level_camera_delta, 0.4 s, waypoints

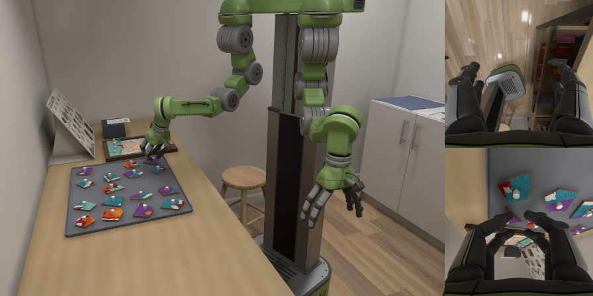R -288 528 1286, -33 86 39, -76 0 -65, 17, tips 18 -17 147, 18 17 147, -18 17 146, -18 -17 147. L 284 504 787, 0 100 0, -94 0 -33, 126, tips 18 74 147, 18 -74 147, -18 -74 147, -18 74 147. Base. Camera 601, 0 37 93, 100 1 0

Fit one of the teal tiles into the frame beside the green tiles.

R512509490499499499501t500500500i500499500m500499500r500500500 L500500500 B500500500
